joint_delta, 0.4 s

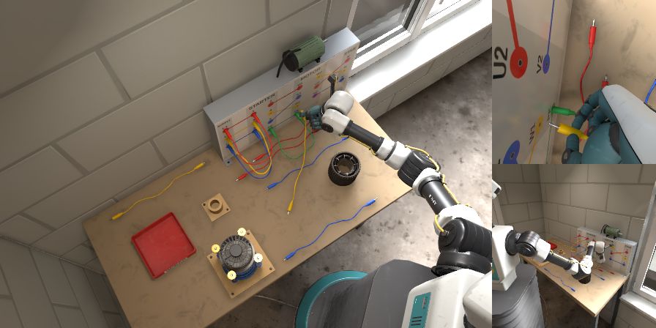R joints 17 49 77 45 -74 146, 509 -587 93, 83 18 -53, -44 -39 -81, 0, tips 18 35 106, 19 56 107, 7 45 62, -10 44 55, -22 42 51. Torso joints 422. Base. Camera 386 161 1418, 18 -35 -92, -94 -35 -5

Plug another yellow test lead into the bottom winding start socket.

R518491477498502485499t500504498i500495497m500500500r500500500l500500500
